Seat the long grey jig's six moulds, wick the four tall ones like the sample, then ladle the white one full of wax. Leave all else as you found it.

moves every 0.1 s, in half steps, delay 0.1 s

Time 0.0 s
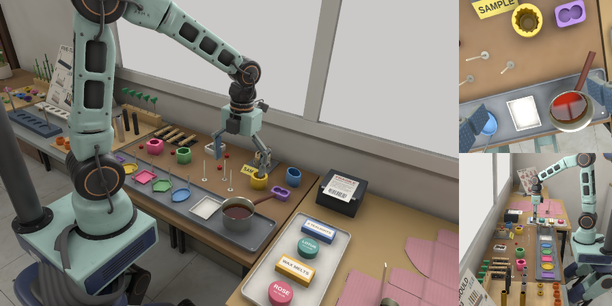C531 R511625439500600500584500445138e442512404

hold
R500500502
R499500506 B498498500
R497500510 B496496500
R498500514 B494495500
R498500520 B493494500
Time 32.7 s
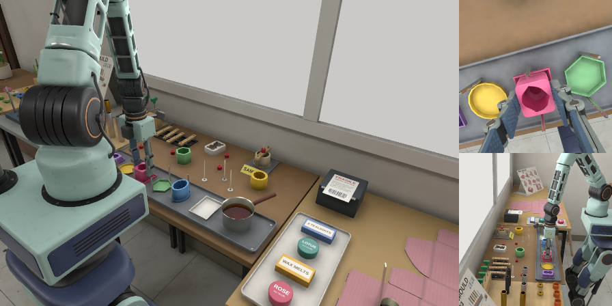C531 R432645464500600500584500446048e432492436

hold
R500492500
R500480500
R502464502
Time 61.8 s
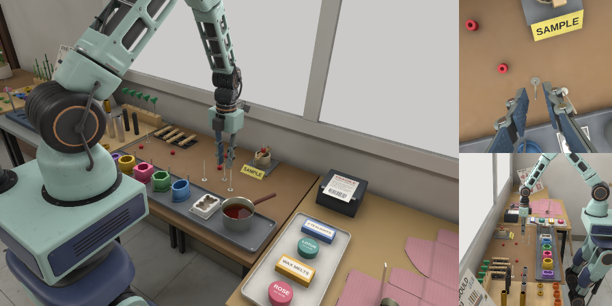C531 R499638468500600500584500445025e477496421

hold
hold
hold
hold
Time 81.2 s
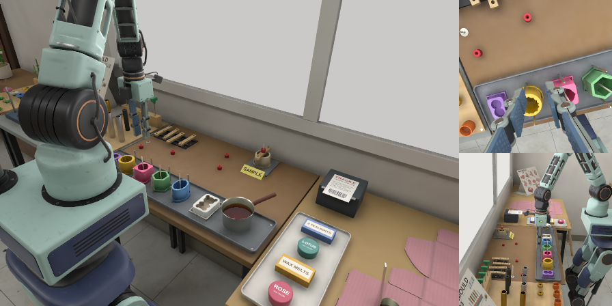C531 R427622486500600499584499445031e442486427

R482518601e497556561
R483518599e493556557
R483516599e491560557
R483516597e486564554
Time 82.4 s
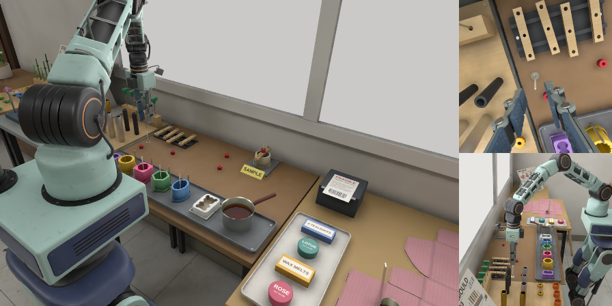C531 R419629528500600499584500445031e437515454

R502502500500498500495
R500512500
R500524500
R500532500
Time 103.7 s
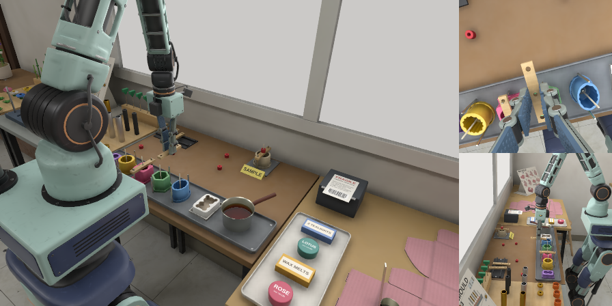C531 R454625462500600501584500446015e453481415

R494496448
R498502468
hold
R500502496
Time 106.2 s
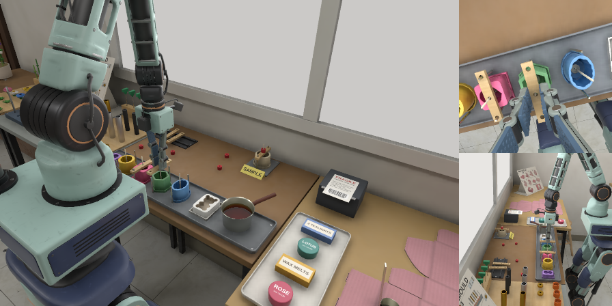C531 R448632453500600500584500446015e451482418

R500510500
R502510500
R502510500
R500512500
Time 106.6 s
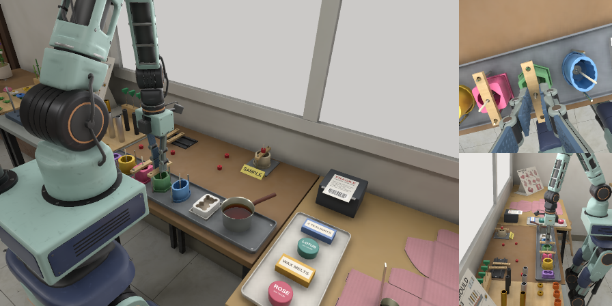C531 R449635453500600500584500446015e451483420

R498512500
R500510500
R500510500
R500512500
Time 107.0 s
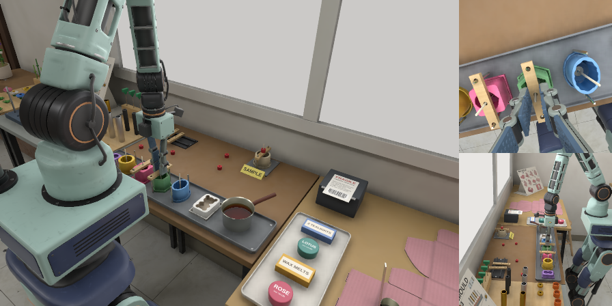C531 R448637453500600500584500446015e451484422

R500510500
R500508500
R500506500
R500504500
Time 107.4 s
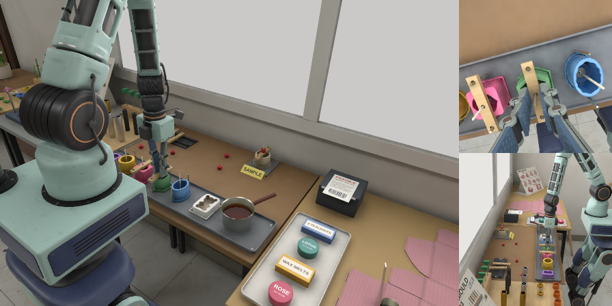C531 R448639453500600500584500446015e451486425

R500500500
hold
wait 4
R500500500500500500515
hold
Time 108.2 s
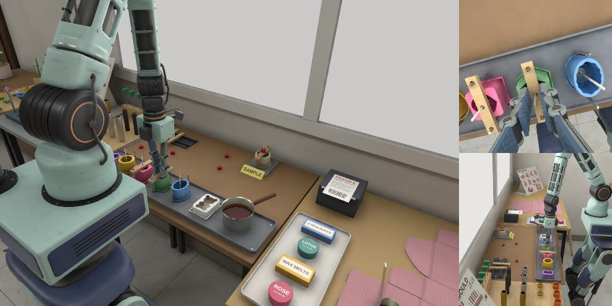C531 R448640453500600500584500446015e451486425

hold
hold
hold
R500488500
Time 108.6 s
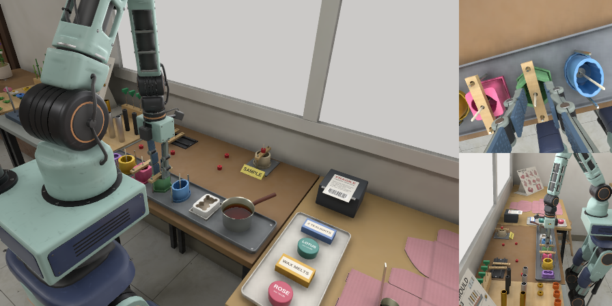C531 R448640453500600500584500446030e451486425

R500474500
R500454502
R499438508500500500509
R497440529
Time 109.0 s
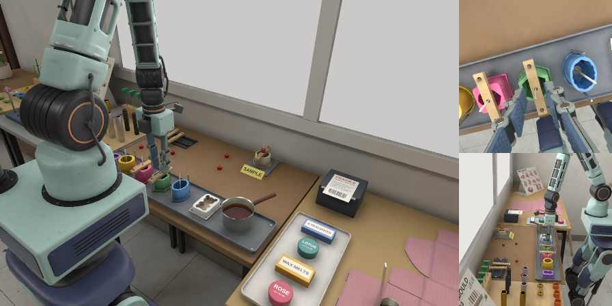C531 R448630454500600500584500446031e450480416

R494456555
R493480581498498500500
R493502595498496500500
R494516603500496500500
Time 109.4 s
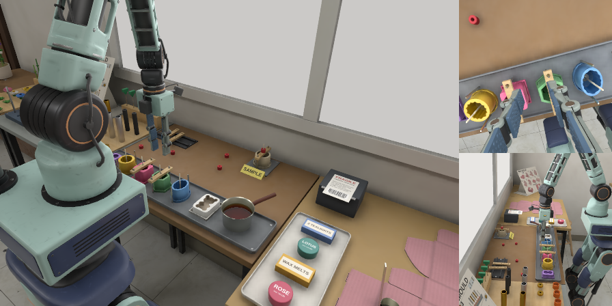C531 R447624467500600499585499447039e450480416

R494522603502496500500
R494524601502496500500
R494524601
R494524601502496500500
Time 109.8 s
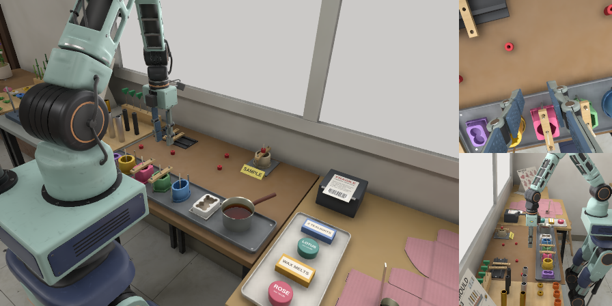C531 R445630492500600499586499449039e452494434

R492526602
R492524604502496500500
R492524604
R494524603502498500500
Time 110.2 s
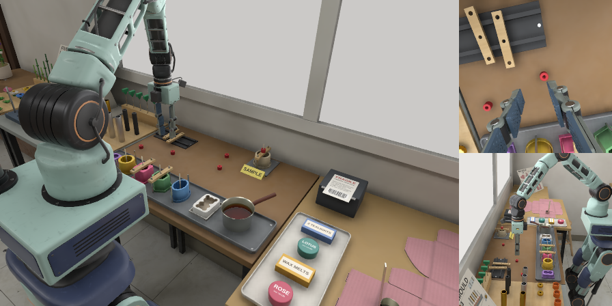C531 R443635515500600498587499451039e451509448

R494524601504496500500
R493522591504496500500
R493518579
R495512561502498500500
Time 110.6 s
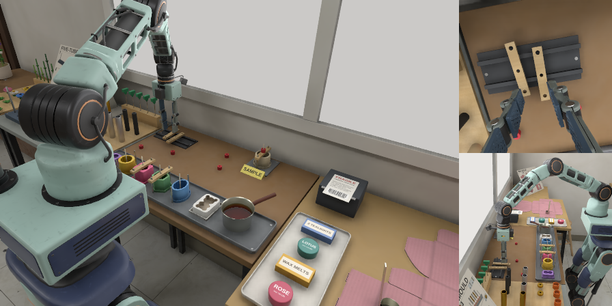C531 R442640532500600499588500453039e449523456

R496508539
R498504518
hold
hold
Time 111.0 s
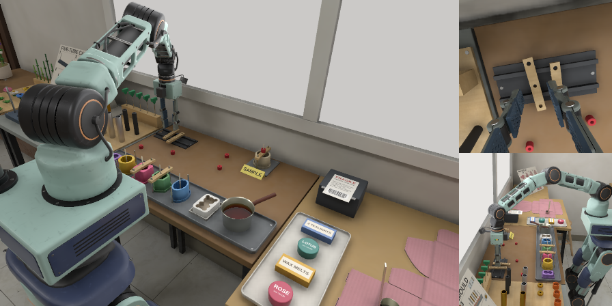C531 R442641539500600499588500453039e446534461

R502510502502500500486
R502520502
R500530502
R500532500
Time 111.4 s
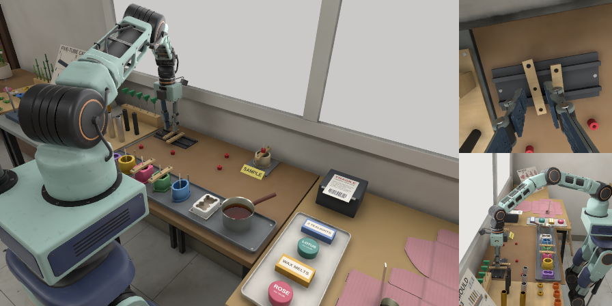C531 R442645540500600500588500453025e446536461

R500526500
R500514500
R500506500
hold
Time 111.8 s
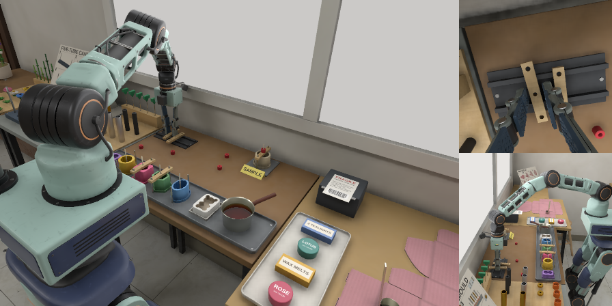C531 R442649540500600500588500453025e446538462

R500500500500500500483
hold
hold
hold
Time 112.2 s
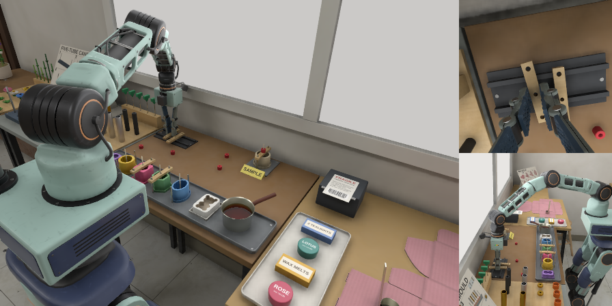C531 R442649540500600500588500453015e446538462

hold
hold
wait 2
R500488500
R500474496e509482495
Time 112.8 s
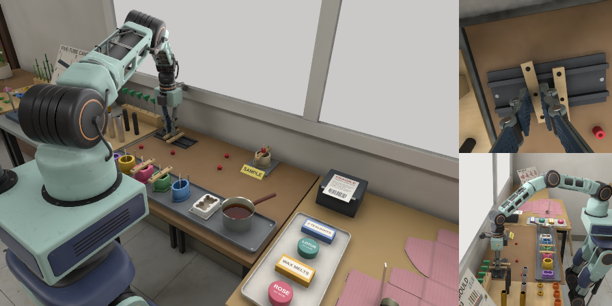C531 R442649540500600500588500453015e446538462

R491458479
R485454455500502500500
R476454432500504500500
R470462417498504500500
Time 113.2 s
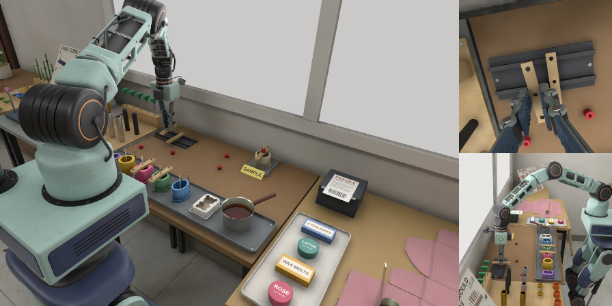C531 R439640533500600501588500453015e448528458

R468470411498504500500
R467474409498504500500
R467478409496504500500
R465478409496504500500
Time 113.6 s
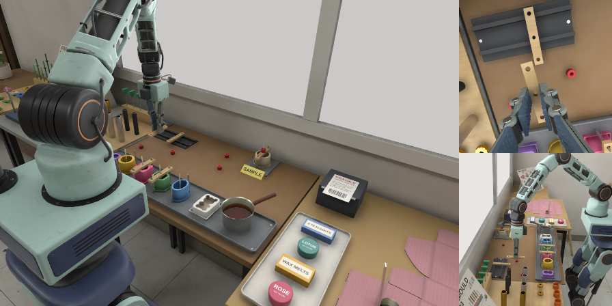C531 R432634514500600501587500450015e446508449

R466478411498504500500
R465476409
R468476411498504500500
R468480415
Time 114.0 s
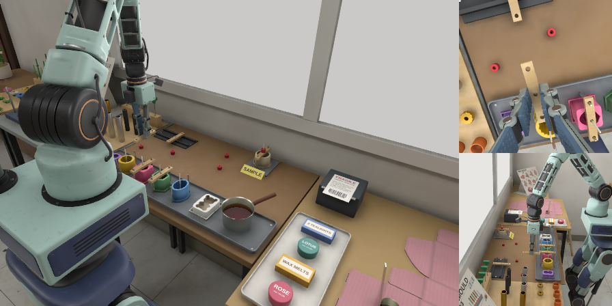C531 R425628494501600501585500448015e441494438

R471484425498504500500
R474488435e492472465
R483496456
R491502475
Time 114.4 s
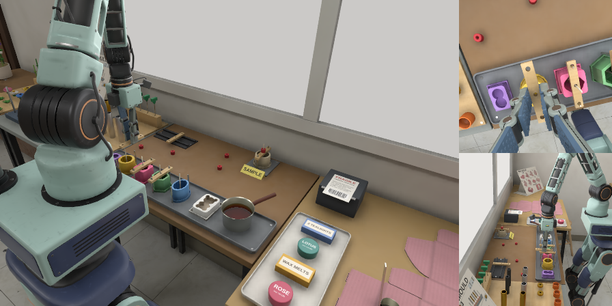C531 R419625479501600500584500446015e438486428

hold
hold
R500500500
hold
R498502500
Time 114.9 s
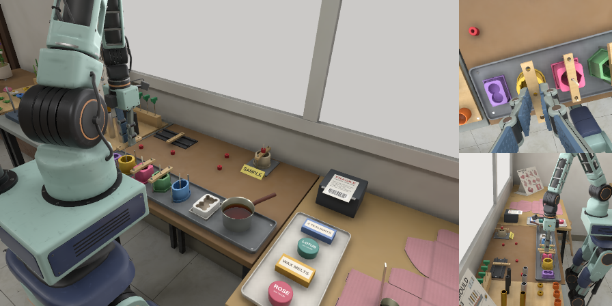C531 R419626476500600500584499446015e437485427

R492504499500502500500
R484506498
R479510496
R479512496
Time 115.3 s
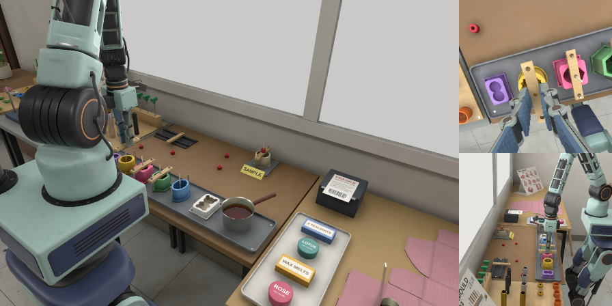C531 R416627476500600500584499445015e436485428

R488510499
R496506500
R500504500
hold
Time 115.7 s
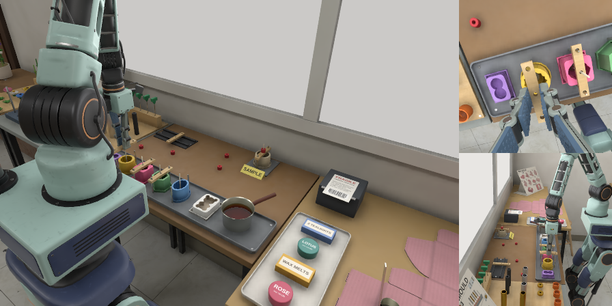C531 R414629476500600500584499445015e434486429

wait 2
R500502500
R500504500
R500508500
R500510500
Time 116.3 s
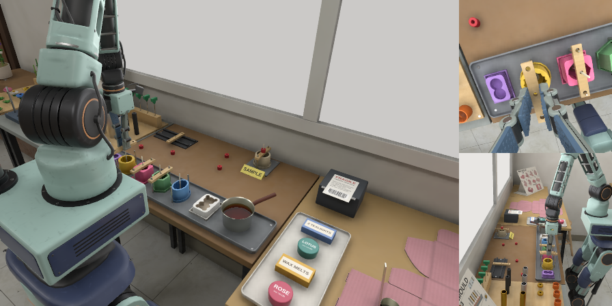C531 R414629476500600500584499445015e434487430

R500510500
R500510500
R500512500
R500512500
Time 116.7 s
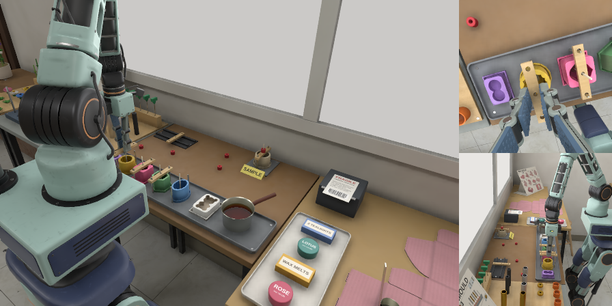C531 R414632476500600500584499445015e434488432

R500510500
R500510500
R500510500
R500510500
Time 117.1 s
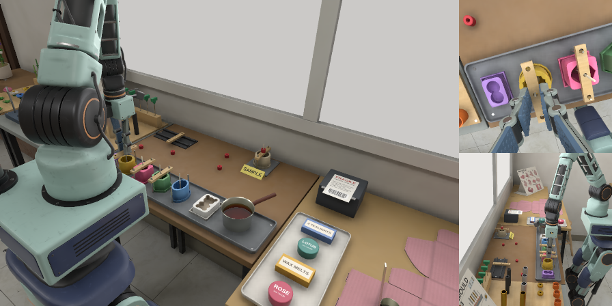C531 R414634476500600500584499445015e434489433

R500510500
R500512500
R500510500
R500510500
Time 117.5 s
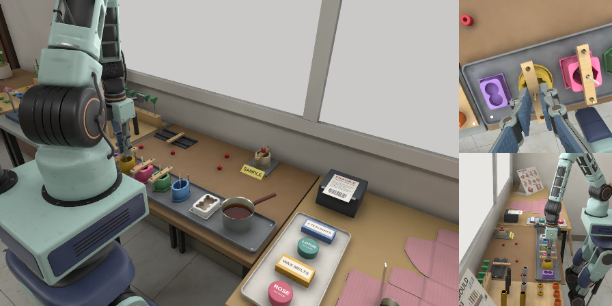C531 R414636476500600500584499445015e433491435

R500510500
R500510500
R500510500
R500510498
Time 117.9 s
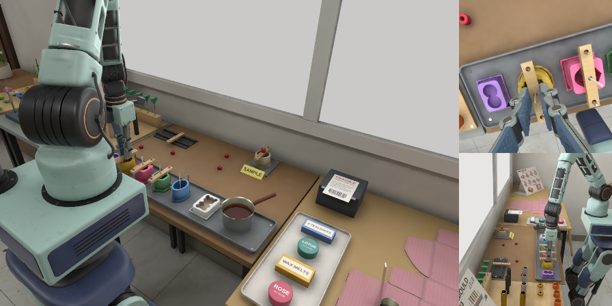C531 R414638476500600500584500445015e433492436

R502508500
hold
R500500500
hold
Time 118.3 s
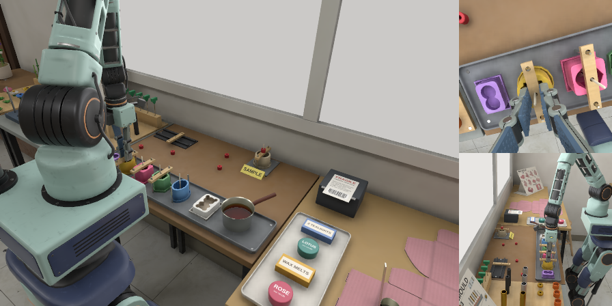C531 R414640476500600500584500445015e432493437

hold
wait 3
R500500500500500500515
hold
hold
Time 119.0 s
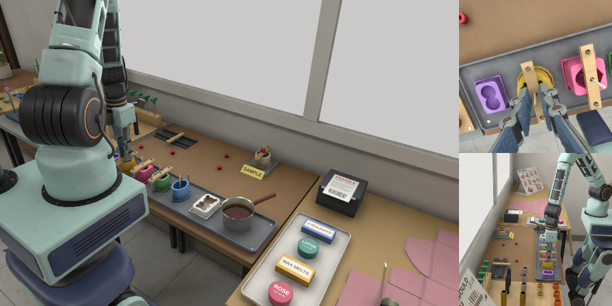C531 R414640475500600500584499445018e432493437

hold
R500500500
R500488500
R500474502
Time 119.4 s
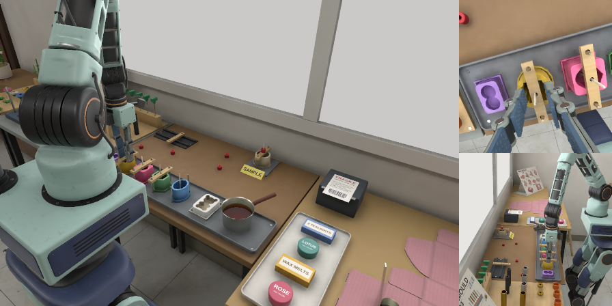C531 R414639475500600500584499445030e432493437

R502458504
R507450509500500500509
R520460532
R535482558
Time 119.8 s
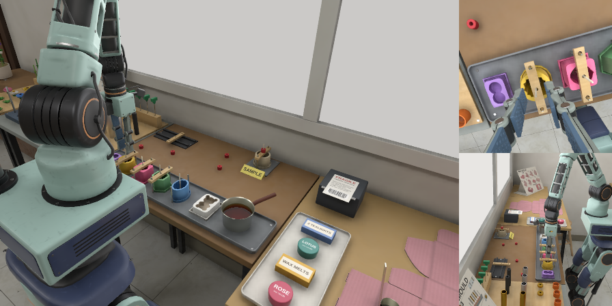C531 R415630477501600500584500445034e434488432

R547504579
R552514585
R552520585
R552524587
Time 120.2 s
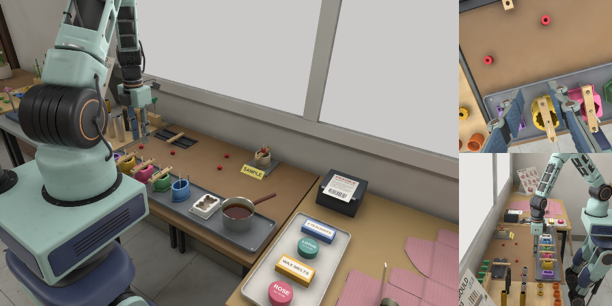C531 R425631494500600499584499445039e440494437

R552524587
R552524587
R552524587
R552524585502498500500e529570539
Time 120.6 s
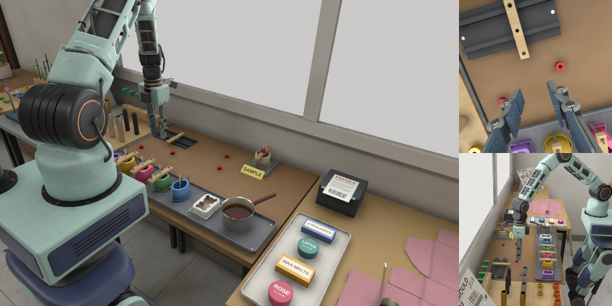C531 R436636513500600499584499445039e446506447

R547520577e524568533
R540518566e515562528
R526512547
R516508530
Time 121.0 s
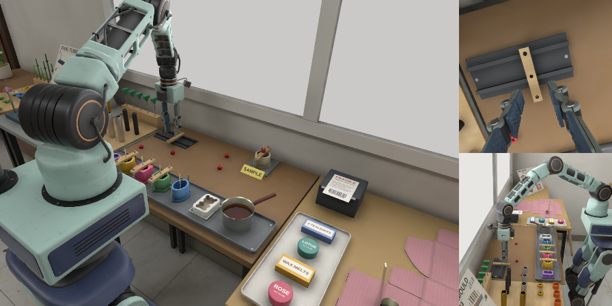C531 R446641529500600499584500446039e451522455

R508502513
hold
hold
R500500500
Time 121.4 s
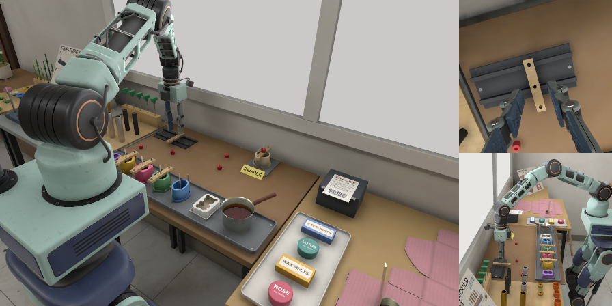C531 R448641531500600500584500446039e451525456

R500502500500500500486
R500510500
R500520500
R500528500
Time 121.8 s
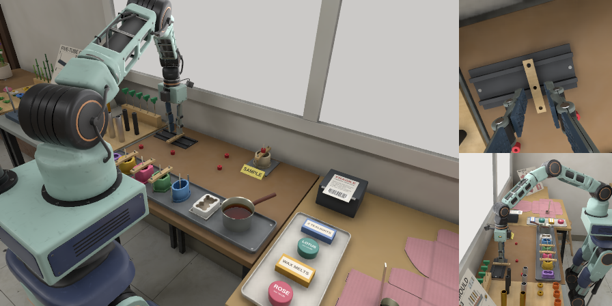C531 R448643531500600500584500446025e451526457

R500532502
R498526502
R498518500
hold
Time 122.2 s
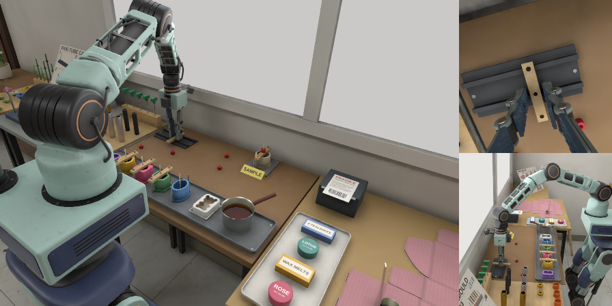C531 R447649532500600500584500446025e451530458

hold
R500500500500500500483
hold
hold
hold
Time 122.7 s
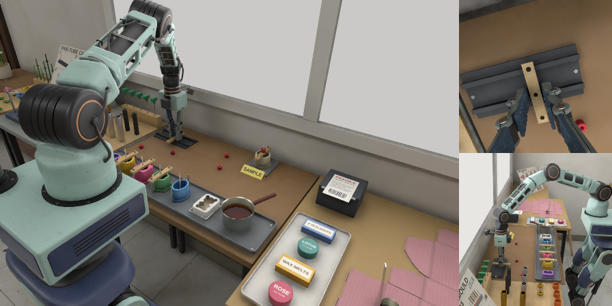C531 R447649532500600500584500446016e451530458

hold
hold
hold
hold
R500484498
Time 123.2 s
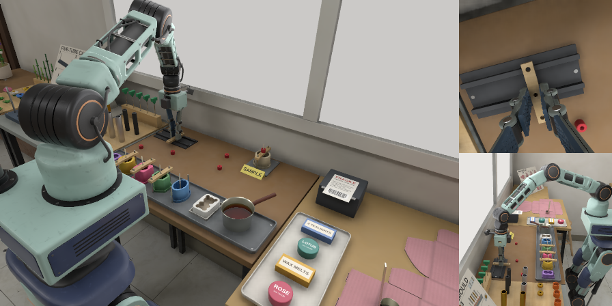C531 R447649532500600500584500446015e451530458

R503468492
R508456467
R517454438
R522458413
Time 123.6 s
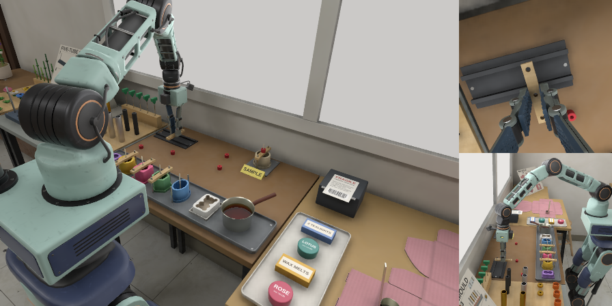C531 R449642527500600500584500446015e452524456

R525468400
R526476396
R526480394
R526482394
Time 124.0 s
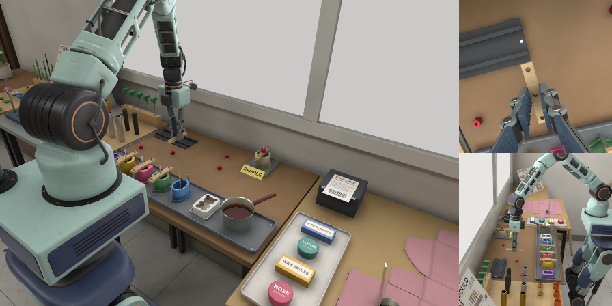C531 R455635503500600501584500446015e457502440

R526482394
R526480394
R526480394e512452434
R526480394
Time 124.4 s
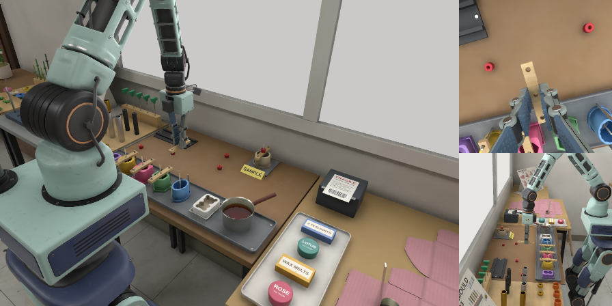C531 R460631482500600501584500446015e458492430

R526480396
R526482394
R526482396
R523486407498502500500
